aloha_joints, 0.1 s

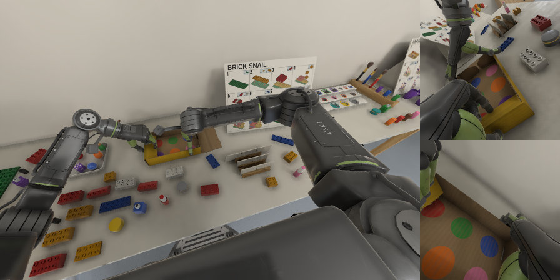R joints 83 24 -97 105 45 -77 88, 494 -26 27, -3 2 -100, 100 1 -3, 96, tips 15 -37 106, 21 130 107, 4 130 108, -13 131 105, -31 124 85. L joints 47 35 -38 85 90 -83 -57, 489 138 32, 0 -14 -99, -1 99 -14, 17, tips 16 -25 123, 16 -70 125, 6 -44 72, -9 -40 63, -21 -39 57. Torso joints 332. Base. Head -15 51. Camera 92 -20 515, 60 -16 -78, -26 -97 0
[0.815, 0.605, -0.658, 1.489, 1.578, -1.446, -1.001, 0.18, 0.016, -0.025, 0.123, 0.016, -0.070, 0.125, 0.006, -0.044, 0.072, -0.009, -0.040, 0.063, -0.021, -0.039, 0.057, 1.443, 0.419, -1.696, 1.824, 0.793, -1.345, 1.537, 1.00, 0.015, -0.037, 0.106, 0.021, 0.130, 0.107, 0.004, 0.130, 0.108, -0.013, 0.131, 0.105, -0.031, 0.124, 0.085, 0.332, 0.000, 0.000, 0.000, -0.264, 0.894]

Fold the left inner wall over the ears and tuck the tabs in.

[0.799, 0.610, -0.639, 1.479, 1.604, -1.439, -1.028, 0.11, 0.015, -0.028, 0.123, 0.015, -0.065, 0.124, 0.006, -0.044, 0.069, -0.010, -0.040, 0.062, -0.021, -0.040, 0.055, 1.417, 0.416, -1.729, 1.833, 0.720, -1.342, 1.576, 1.00, 0.018, -0.024, 0.115, 0.021, 0.122, 0.112, 0.004, 0.130, 0.108, -0.013, 0.131, 0.105, -0.031, 0.124, 0.083, 0.331, 0.000, 0.000, 0.000, -0.263, 0.894]
